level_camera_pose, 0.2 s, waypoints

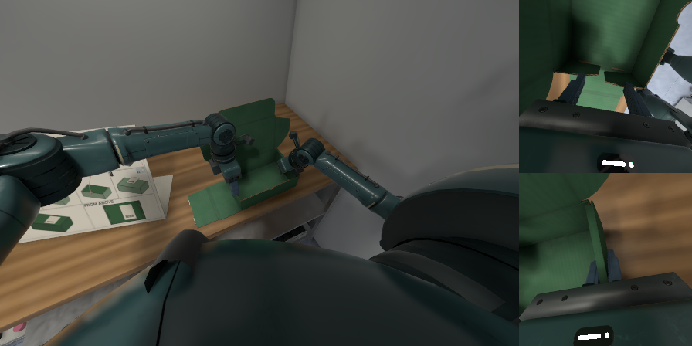R 96 523 469, -24 85 47, 89 0 46, 9. L -94 464 349, 1 100 -1, 45 -1 -89, 69. Base. Head -20 50. Camera 546, 0 76 64, 100 0 0
R524631367476585547589500546009 L477616337501600499545499411069 B500500500 E500500

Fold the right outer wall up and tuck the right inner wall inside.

R524635367474584547588501547008 L476614337499600500551500414029
